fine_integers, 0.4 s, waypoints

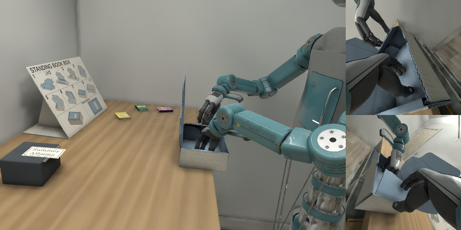R 488 -109 94, 30 26 -92, 42 83 37, 47, tips 15 15 124, 21 76 125, 4 78 125. L 499 43 19, 24 3 -97, -22 98 -2, 48, tips 15 -15 124, 21 -79 125, 4 -78 125. Base. Camera 601 870 439, 2 -95 -32, -100 -5 8
48781,-10894,9446,7059,27809,4925,4688,1540,1529,12411,2101,7649,12490,421,7787,12517,49869,4275,1856,-3221,28739,101,4795,1500,-1535,12447,2122,-7852,12521,378,-7808,12525,0,0,0

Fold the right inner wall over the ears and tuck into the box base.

50214,-10318,6605,3275,27143,3574,4820,1527,1543,12412,2201,8049,12590,424,7774,12515,49735,4602,608,-3190,28832,145,4787,1719,-1514,12513,2122,-7752,12621,374,-7803,12529,5,4,0
